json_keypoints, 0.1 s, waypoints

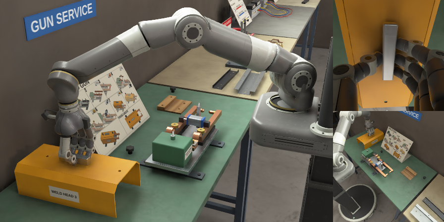R 689 336 139, -1 -6 -100, -4 -100 6, 17, tips 0 -21 174, 30 19 177, 0 19 177, -30 19 177. Base. Camera 20 1340 851, 30 -85 -42, -94 -34 0
{"arm": {"points": [689.4, 343.2, 259.3, 689.4, 354.1, 138.4, 688.1, 317.5, 140.6], "thumb": [0.0, -20.8, 174.4], "index": [30.3, 19.1, 177.1], "middle": [0.0, 19.2, 177.2], "ring": [-30.3, 19.4, 177.1]}, "base": [0.0, 0.0, 0.000]}

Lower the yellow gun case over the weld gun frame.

{"arm": {"points": [689.4, 342.9, 275.2, 689.1, 347.3, 154.8, 688.1, 325.5, 156.0], "thumb": [0.0, -3.9, 167.4], "index": [30.3, 10.4, 173.9], "middle": [0.0, 9.8, 174.0], "ring": [-30.3, 10.2, 174.1]}, "base": [-0.2, 0.0, 0.001]}
